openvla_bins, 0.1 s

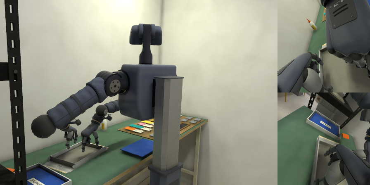R -279 317 1276, 4 99 12, -71 12 -69, 51, tips 15 3 125, 15 94 126, 6 43 74, -10 40 66, -21 39 59. L -400 311 1321, -3 99 15, -20 14 -97, 44, tips 15 -6 122, 15 -86 121, 6 -43 74, -10 -40 66, -22 -39 59. Base. Camera 583, 3 -99 -15

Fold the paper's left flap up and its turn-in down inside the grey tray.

126 125 132 130 135 129 111 127 134 129 128 122 129 127 128 126 129 128 126 128 129 126 124 129 124 127 115 127 75 129 120 129 129 137 126 128 128 127 128 128 126 129 128 126 128 128 128
